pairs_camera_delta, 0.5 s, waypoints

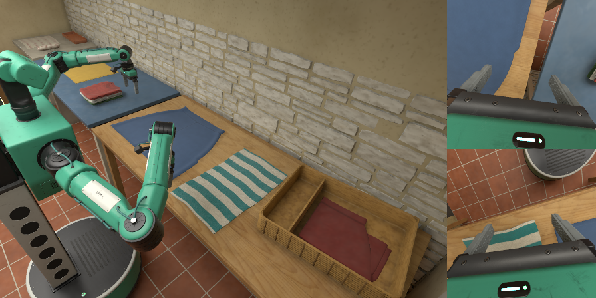R -251 110 1071, -16 84 52, -60 -50 62, 110. L -553 -366 1589, -4 79 62, -70 -47 55, 110. Base. Camera 915, 4 -78 -62

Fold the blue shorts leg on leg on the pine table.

R: position x=-41 y=-14 z=+25 rotation rx=-1.0 ry=-7.6 rz=-1.7 | L: position x=+0 y=+0 z=+0 rotation rx=+0.0 ry=+0.0 rz=-0.1
